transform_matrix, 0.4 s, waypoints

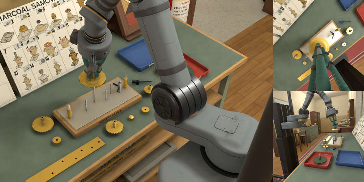R 607 -10 175, 27 -15 -95, -2 -99 15, 15. Base. Camera -181 618 1017, 50 -54 -67, -70 -71 5
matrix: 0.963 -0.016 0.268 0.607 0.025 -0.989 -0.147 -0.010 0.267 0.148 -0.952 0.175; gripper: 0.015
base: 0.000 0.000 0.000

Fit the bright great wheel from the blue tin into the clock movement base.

matrix: 0.964 -0.014 0.265 0.595 0.025 -0.989 -0.146 0.032 0.264 0.147 -0.953 0.141; gripper: 0.008
